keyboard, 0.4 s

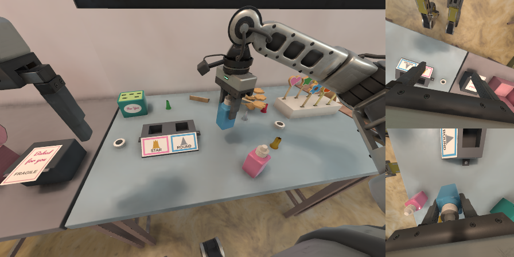R 109 230 339, 1 100 0, -36 1 93, 45. L -212 123 115, 0 100 0, -96 0 -28, 110. Base. Head -16 42. Camera 378, 0 67 74, 100 0 0

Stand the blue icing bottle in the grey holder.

R> a93 f11 w23 e7 x5
